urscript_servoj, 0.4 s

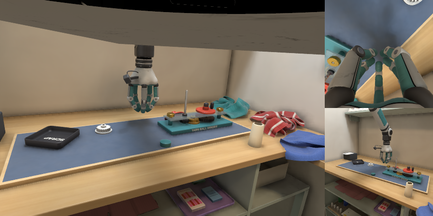R joints -16 69 63 0 48 11, 709 190 77, 0 0 -100, 100 9 0, 20, tips 0 -19 147, 16 -5 146, 10 14 147, -10 14 146, -17 -5 146. Torso joints 861. Camera -28 181 289, 96 -8 -27, -7 -100 5
servoj([-0.2840, 1.2021, 1.0916, -0.0017, 0.8412, 0.1990])
rq_move(223)
set_thumb([0.000, -0.019, 0.147])
set_index([0.016, -0.005, 0.146])
set_middle([0.010, 0.014, 0.147])
set_ring([-0.010, 0.014, 0.146])
set_little([-0.017, -0.005, 0.146])
set_torso([0.861])

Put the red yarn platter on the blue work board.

servoj([-0.1936, 1.0733, 1.1590, -0.0012, 0.9063, 0.1078])
rq_move(166)
set_thumb([0.000, -0.037, 0.147])
set_index([0.035, -0.012, 0.146])
set_middle([0.022, 0.030, 0.146])
set_ring([-0.021, 0.030, 0.146])
set_little([-0.035, -0.012, 0.146])
